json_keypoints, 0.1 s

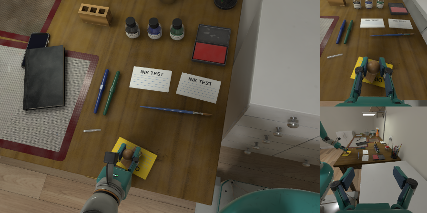R 516 -117 236, 12 97 -19, 99 -12 3, 96. L 222 494 28, 79 -2 -62, -2 -100 0, 29. Camera 141 346 716, 31 13 -94, 22 -97 -6
{"right": {"points": [500.8, -233.9, 258.6, 458.1, -109.9, 234.6, 573.2, -124.0, 237.5]}, "left": {"points": [127.9, 496.6, 102.3, 221.7, 470.0, 28.3, 222.9, 518.5, 28.2]}}

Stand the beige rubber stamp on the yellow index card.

{"left": {"points": [128.1, 496.5, 102.2, 221.6, 454.3, 28.2, 223.5, 534.0, 28.1]}}
